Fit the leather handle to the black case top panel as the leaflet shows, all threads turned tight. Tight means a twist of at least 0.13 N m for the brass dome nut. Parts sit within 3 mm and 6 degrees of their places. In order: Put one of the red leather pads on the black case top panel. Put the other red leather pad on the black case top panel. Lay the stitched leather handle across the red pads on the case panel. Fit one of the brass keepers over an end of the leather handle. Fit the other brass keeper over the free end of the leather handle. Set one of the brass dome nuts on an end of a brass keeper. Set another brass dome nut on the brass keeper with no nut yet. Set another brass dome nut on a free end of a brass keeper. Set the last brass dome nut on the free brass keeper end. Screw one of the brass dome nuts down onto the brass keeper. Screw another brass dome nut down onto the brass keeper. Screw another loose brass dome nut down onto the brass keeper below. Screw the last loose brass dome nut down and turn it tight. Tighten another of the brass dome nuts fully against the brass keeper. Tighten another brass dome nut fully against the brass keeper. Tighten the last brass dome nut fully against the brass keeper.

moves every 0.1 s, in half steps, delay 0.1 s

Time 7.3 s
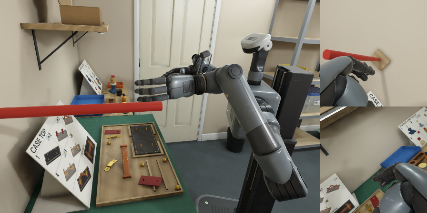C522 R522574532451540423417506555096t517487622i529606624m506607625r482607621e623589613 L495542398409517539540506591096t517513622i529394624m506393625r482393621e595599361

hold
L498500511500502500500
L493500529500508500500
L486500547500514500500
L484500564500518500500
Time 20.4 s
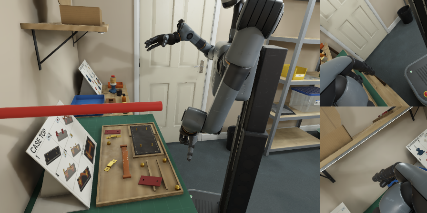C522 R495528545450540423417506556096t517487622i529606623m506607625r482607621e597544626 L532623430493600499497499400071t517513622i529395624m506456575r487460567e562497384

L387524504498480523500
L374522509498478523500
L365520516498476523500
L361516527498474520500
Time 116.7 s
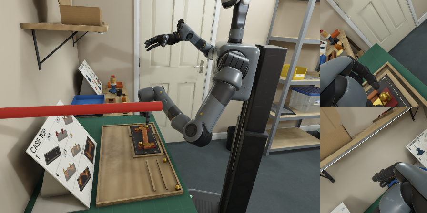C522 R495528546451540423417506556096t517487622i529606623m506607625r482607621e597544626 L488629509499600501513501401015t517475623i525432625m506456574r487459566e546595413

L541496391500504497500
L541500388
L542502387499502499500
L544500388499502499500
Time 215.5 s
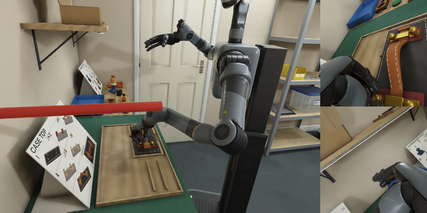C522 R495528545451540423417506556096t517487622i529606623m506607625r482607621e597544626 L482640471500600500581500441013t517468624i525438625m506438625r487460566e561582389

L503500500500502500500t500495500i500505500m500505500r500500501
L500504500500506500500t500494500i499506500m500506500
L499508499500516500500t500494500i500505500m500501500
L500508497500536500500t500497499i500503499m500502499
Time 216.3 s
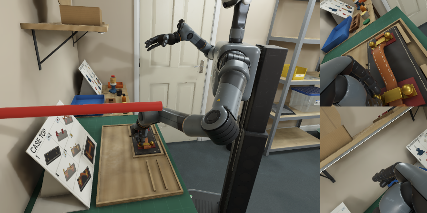C522 R495528545450540423417506556096t517487622i529606623m506607625r482607621e597544626 L482640471499600499535500406007t517465624i525441625m506441624r487460564e545565384

L497508494500590497500e434482527
L496506496500596497500
L494506497500604497500
L496506499501608496500
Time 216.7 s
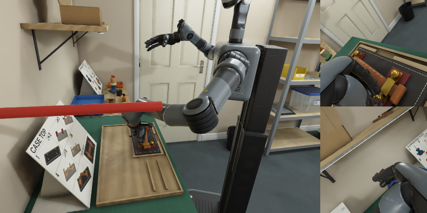C522 R496528545450540423417506556096t517487622i529606623m506607625r482607621e597544626 L482640471499600499464499407007t517464624i525441625m506441625r487460563e531564392

L496506499500610497500
L494506500499610499500
L496504502499606499500
L496504502499590499500
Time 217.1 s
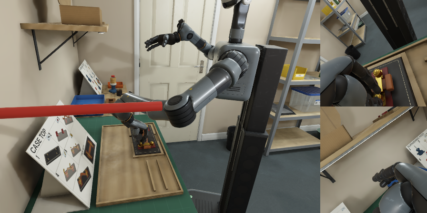C522 R495528545450540423417506556096t517487622i529606623m506607625r482607621e597544626 L481640471500600500408500462007t517464624i525441625m506441625r487460563e518567408

L497504500499568499500t499493498i500505499r500499499e469494545
L497504500500540500500
hold
hold
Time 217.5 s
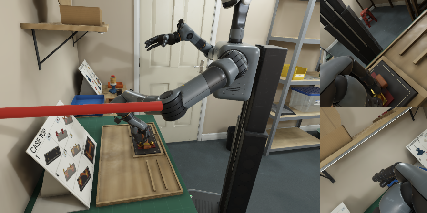C522 R495528545450540423417506556096t517487622i529606623m506607625r482607621e597544626 L481640471500600500400500494007t517464624i525441625m506440625r487459562e514566414

hold
L499500501500496500500t500495498m500504498
L499496501500488500500t500498499i500501499m500501499
L500496500500468500500t500501500i500499500m500499500
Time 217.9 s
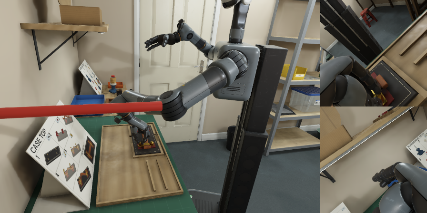C522 R495528545451540423417506556096t517487622i529606623m506607625r482607621e597544626 L481640471500600500401500490006t517463623i525442625m506440625r487459562e514566413

L500500500499446501500t500502500i500498500
L501502499499420501500t500503500i500498500m500498500
L501502499501400501500t500503500i500497500m500497500
L503500497501392501500t500503500i500497500m500497500e559490424
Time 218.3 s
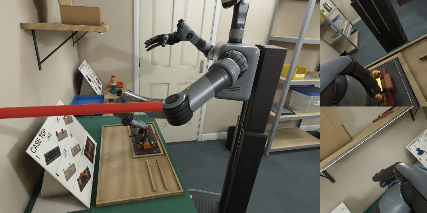C522 R495528545451540423417506556096t517487622i529606623m506607625r482607621e597544626 L481640471500600499422499437011t516466623i525439625m506438625r487459562e522567403

L503500497501392501500i500497500m500499500
L504500498501392501500r500500501
L504502498499392501500i500501500m500501500r500501503
L503502500500400503500r500501504
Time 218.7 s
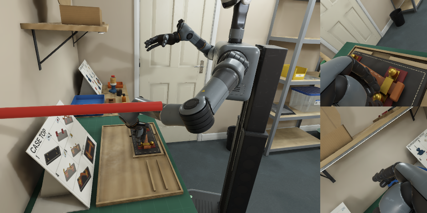C522 R495528545451540423417506556096t517487622i529606623m506607625r482607621e597544626 L481640470501600498494498400015t516468623i525436625m506437625r487459563e536563388

L504500501500410503500
L503500503500414503500
L502500504502414504500i500501499e578566498
L502500504502422504500
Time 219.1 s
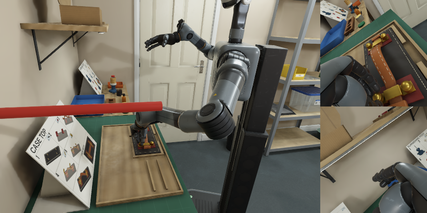C522 R495528545451540423417506556096t517487622i529606623m506607625r482607621e597544626 L482640471501600499557499418014t516468623i525438625m506437625r487460566e550569384

L501498501500434503500
L500500500499460501500
L500502500499484501500r500500501
hold
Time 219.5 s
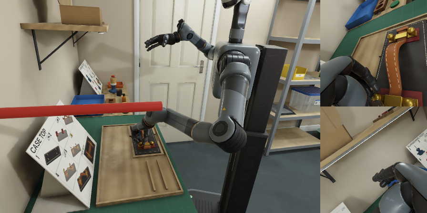C522 R495528545451540423417506556096t517487622i529606623m506607625r482607621e597544626 L482640471500600500580500441014t516468623i525438624m506437625r487460566e559579387

L500500500
Lt500499500m500503499
L500502500500504500500t500496500i500503500m500506499
L500508500500510500500
